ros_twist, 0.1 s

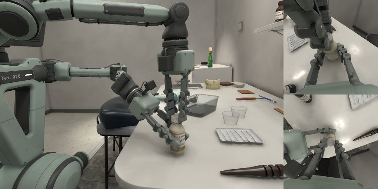R 713 -93 116, 0 0 -100, 79 -61 0, 27. L 715 -94 44, 73 -36 -58, -44 -90 0, 40. Camera 723 -550 267, -21 95 -21, 98 21 -6

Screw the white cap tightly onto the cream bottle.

right_twist: {linear: {x: 0.000, y: 0.000, z: 0.000}, angular: {x: 0.02, y: -0.03, z: -0.11}}
right_gripper: {position: 0.000}
left_twist: {linear: {x: 0.000, y: 0.000, z: 0.000}, angular: {x: 0.00, y: 0.00, z: 0.00}}
left_gripper: {position: 0.001}
